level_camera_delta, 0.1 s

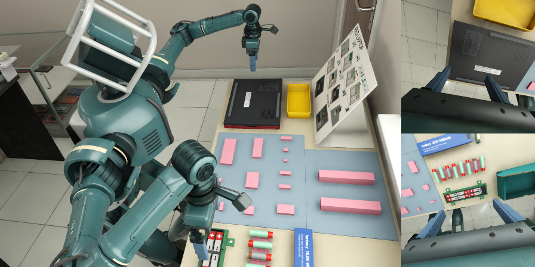R -74 612 390, -1 100 0, -21 0 -98, 110. L 119 717 1229, -1 100 0, -21 0 -98, 80. Base. Camera 866, -10 66 75, 99 15 0

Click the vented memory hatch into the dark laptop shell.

done
